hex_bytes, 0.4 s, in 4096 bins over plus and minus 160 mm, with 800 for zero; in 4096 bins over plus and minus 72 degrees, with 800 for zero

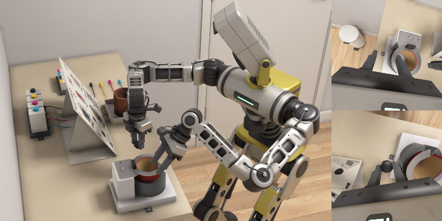R -98 1211 1525, 0 100 0, 65 0 -76, 32. L -22 1158 1337, -55 82 -18, -30 1 95, 52. Base. Camera 1355, 0 57 82, 100 -1 0

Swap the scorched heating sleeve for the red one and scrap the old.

462A0C60B8038086FBFFF6F24346D97F27FA803866800800800
